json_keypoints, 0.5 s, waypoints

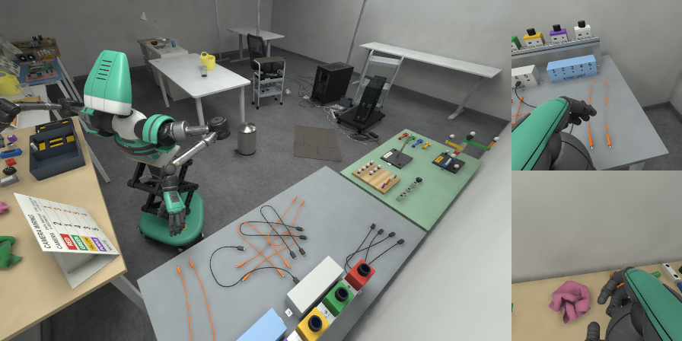R 440 -469 1109, 44 21 -87, 42 -91 0, 15, tips 17 26 107, 17 68 108, 6 44 74, -10 41 65, -22 39 59. L 441 469 992, 45 -21 -87, -44 -90 -1, 96, tips 15 12 123, 21 -105 124, 4 -106 125, -13 -107 122, -28 -103 103. Base. Camera 787 963 1748, -70 -23 -68, -34 94 2
{"right": {"points": [386.9, -494.0, 1213.2, 433.1, -453.6, 1108.6, 447.6, -485.0, 1108.6], "thumb": [16.9, 26.0, 106.6], "index": [17.1, 67.5, 107.9], "middle": [6.2, 43.6, 74.0], "ring": [-9.8, 40.7, 65.5], "little": [-21.6, 38.6, 59.4]}, "left": {"points": [387.3, 494.5, 1096.5, 416.0, 416.9, 992.0, 466.7, 521.2, 992.8], "thumb": [15.1, 12.2, 122.8], "index": [21.1, -105.4, 124.0], "middle": [4.1, -106.3, 125.3], "ring": [-12.6, -106.8, 121.7], "little": [-28.0, -102.9, 103.1]}, "base": [0.0, 0.0, 0.000]}

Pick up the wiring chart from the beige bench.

{"right": {"points": [386.5, -492.1, 1214.1, 432.5, -451.7, 1109.5, 447.3, -483.5, 1109.5], "thumb": [16.1, 25.9, 106.8], "index": [17.0, 67.3, 107.9], "middle": [6.2, 44.0, 73.3], "ring": [-9.8, 41.0, 65.3], "little": [-21.4, 39.1, 59.3]}, "left": {"points": [387.0, 495.9, 1096.3, 415.7, 418.1, 992.0, 466.5, 522.4, 992.6], "thumb": [15.4, 12.4, 122.6], "index": [21.2, -105.5, 124.0], "middle": [4.1, -106.5, 125.3], "ring": [-12.4, -106.5, 121.4], "little": [-28.3, -104.7, 101.7]}, "base": [-0.5, -39.2, -0.037]}
